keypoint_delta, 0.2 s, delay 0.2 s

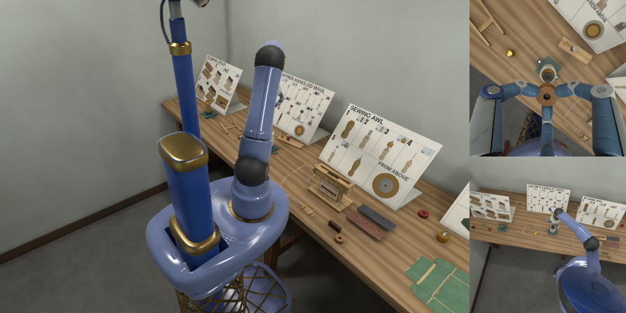R 156 620 1216, 2 98 17, 74 10 -67, 27, tips 0 -23 132, 19 10 132, -18 9 132. Base. Camera 1659, -1 60 80, 100 3 0

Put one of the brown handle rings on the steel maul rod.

R497542485518492521497493541t500502499i498498500m505496496 B500500500
